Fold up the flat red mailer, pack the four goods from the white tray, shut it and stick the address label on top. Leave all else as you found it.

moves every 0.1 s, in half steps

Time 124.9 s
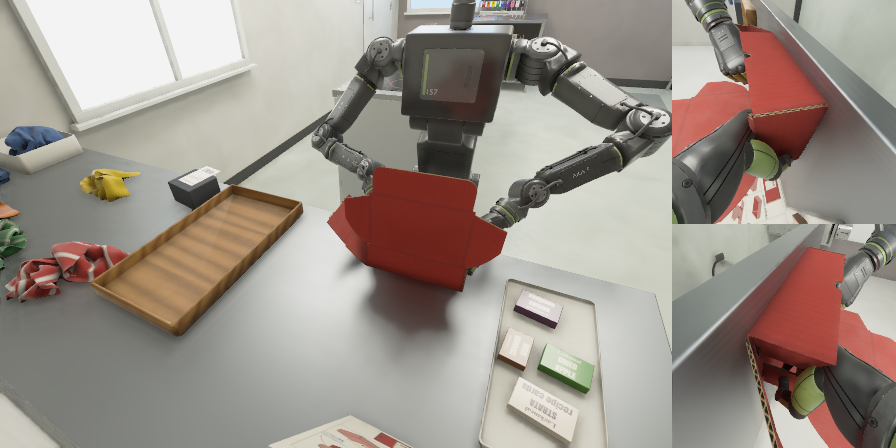C536 R518632409453547425585500447000t516536607i519549608m506546562r490543556l478541551e485610524 L568637388476565428594498466004t513462623i521444623m504443625r488442621l473442609e668576434

Lt502470485
hold
hold
L495508503t501475489i500506498m501509496l501501500
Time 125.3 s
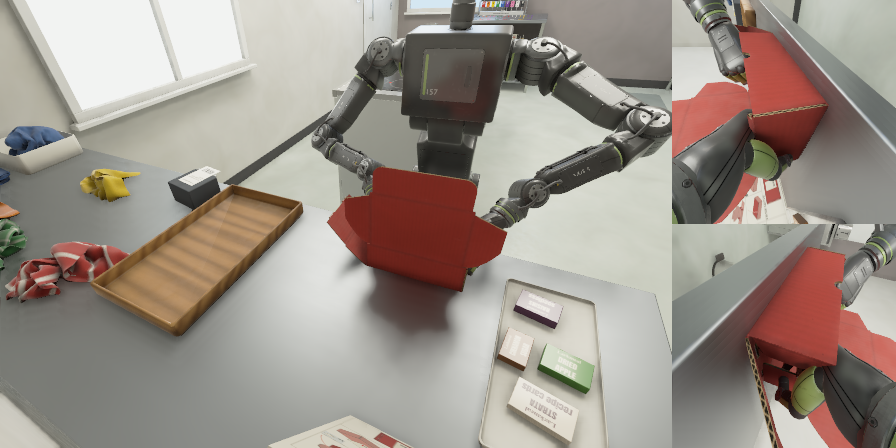C536 R518632409453547425585500447000t516536607i519549608m506546562r490543556l478541551e485610524 L568637388475565428594498466004t513462623i521444623m504443624r488442621l473442609e669577434

L495518503t500479491i500504499
L495528503t499481492i500502499m501507496r500505498
L495536503t499483493i500501500m500506497r500504498
L497538502t505482494i500503499m500503499r500501500l499500500
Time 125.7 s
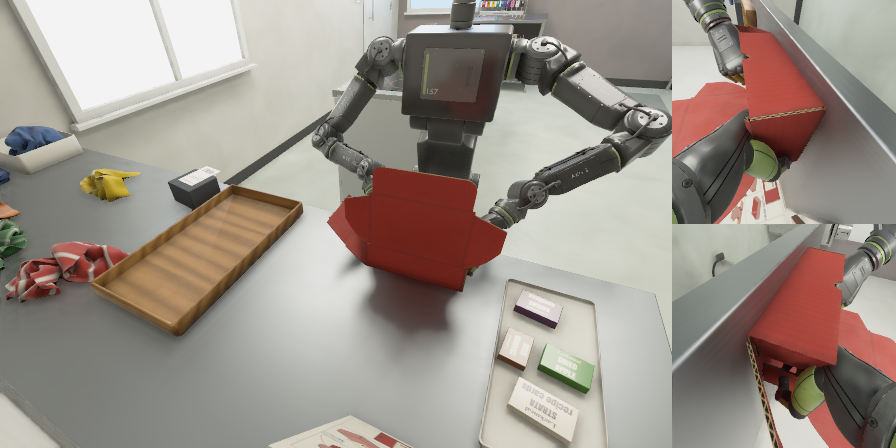C536 R518632409453547425584500447000t516536607i519549608m506546562r490543556l478541551e485610523 L567638388475565428594499467005t510465623i521444623m504445624r487444621l474443609e668577434

Lt507482494i500502499
Lt507482494
Lt507482494i500501499m500502499l500499500
Lt507483494r500501500
hold
Lt507485496i500499501m500501500
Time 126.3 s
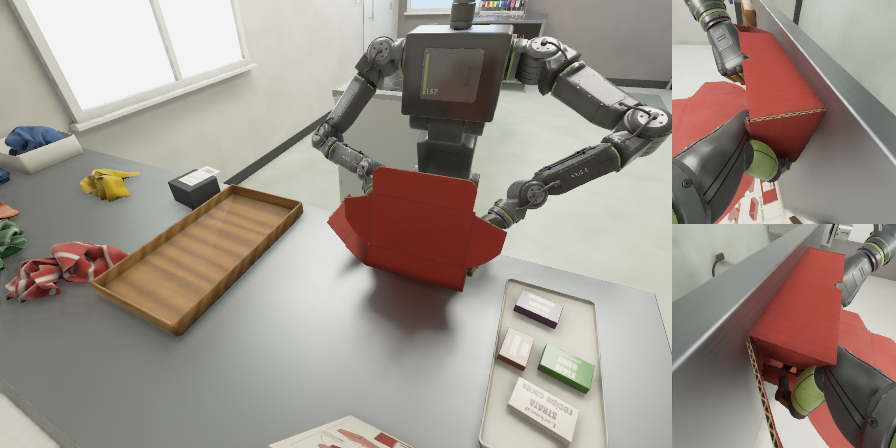C536 R518632409453547425585500447000t516536607i519549608m506546562r490543556l478541551e485610523 L567638388476566429594499467006t510465623i521445622m504445624r487444621l473442609e667577433

L499534498t506488497i500498501
L499536498t506489497i500497501m500500501
L499536498t506490498i500497501
Lt506491498
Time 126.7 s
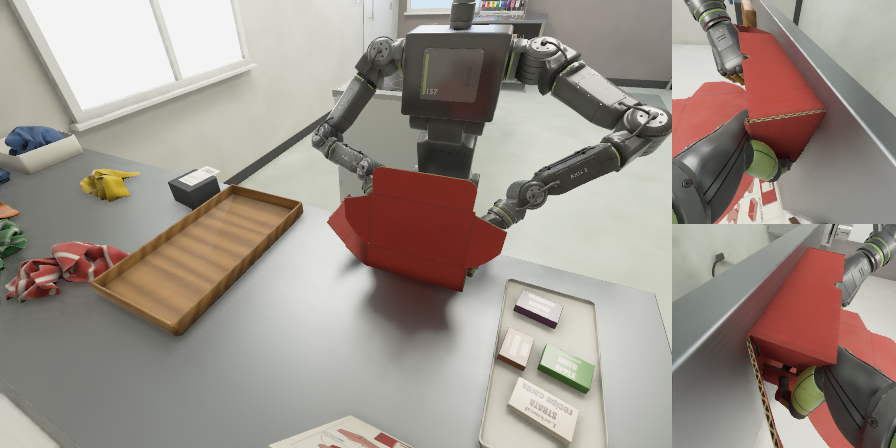C536 R518632409453547425585500447000t516536607i519549608m506546562r490543556l478541551e485610523 L567638389476567430594499467009t510467624i521442624m504444625r487444621l473442609e667576433

Lt506492498m500500499
Li500499500
Lt505492498i500499500
hold
L501534497t505489497i500501500
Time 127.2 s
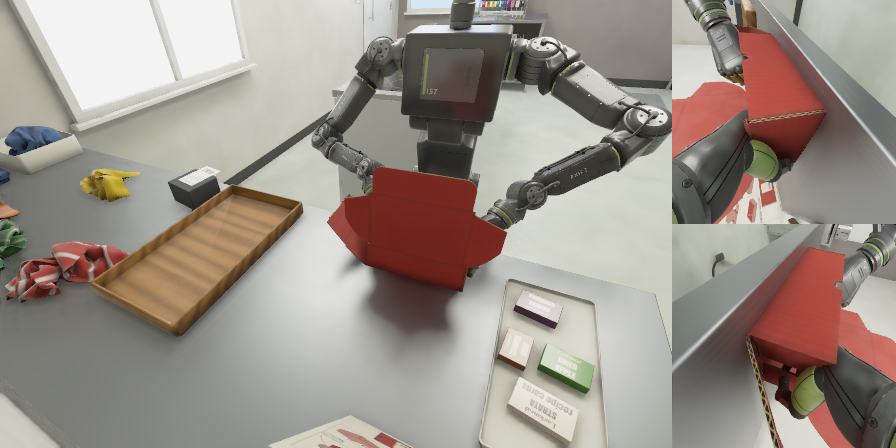C536 R518632409453547425585500447000t516536607i519549608m506546562r490543556l478541551e485610523 L567638389476567430594499466011t511468624i521440624m504444624r488444621l473442609e667576433

Lt506477492i500507498m500504499r500502499l500501500
Lt508466485i499513495m500507497r501504499
Lt508464483i499513495m500507497
Lt508464483i499510496m500507497l500502500
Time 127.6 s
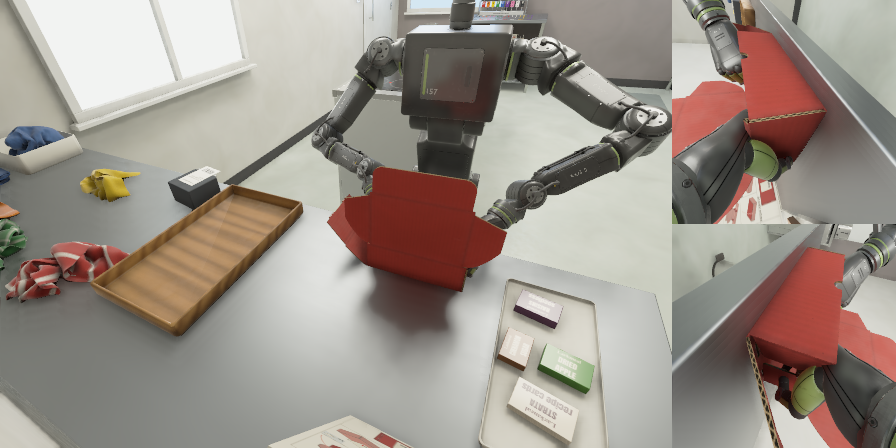C536 R518632409453547425585500447000t516536607i519549608m506546562r490543556l478541551e485610523 L567638388477567430594498467004t511465623i520447622m504446624r488445621l473443609e667576433

Lr500504499
Lm501507497
Lt508464482
hold
Lt508467485i500507497m500506498l500499500
Lt507473489i500504498m500504498
Lt506477491i501501499m500503498r500503499
L499538498t506480493i501500500m500502499r500502499
L501544497t505482494i500499500m500501499
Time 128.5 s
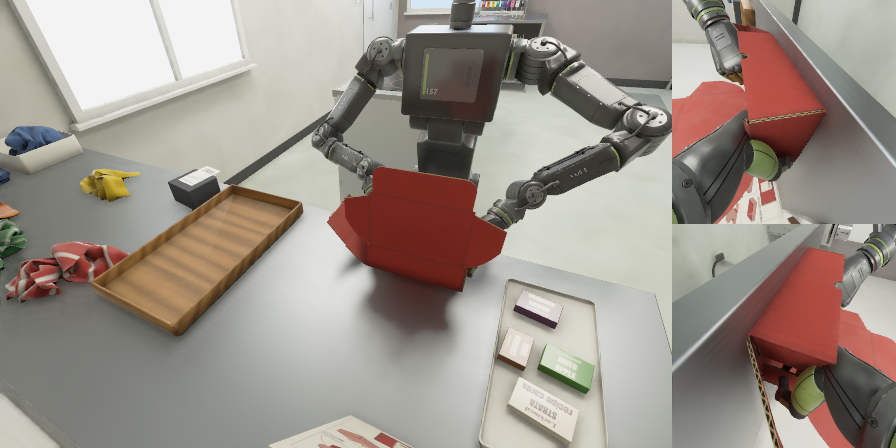C536 R518632410453547425585500447000t516536607i519549608m506546562r490543556l478541551e485610523 L567638389477567430594498467005t511466624i521446622m504446624r487445621l473444609e667576433

L501548497t505484495i500498501m500501500
L501554497t505485496
Lt506486496i500498501m500501500r500501500
L501550497t506486496
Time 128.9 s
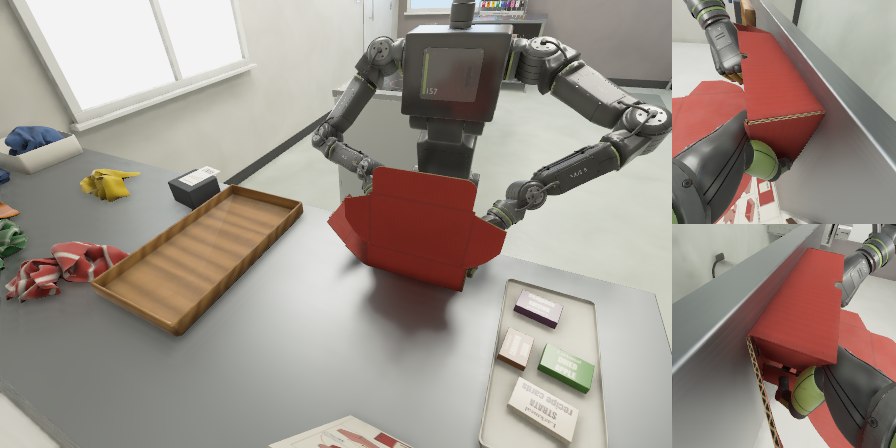C536 R518632410453547425585500447000t516536607i519549608m506546562r490543556l478541551e485610523 L567639389477568431594498467007t510467624i521444623m504445624r487445622l473444609e666576432

L501538497
L501526497t506487496i500499500
L499524496t506487497m500501500
hold
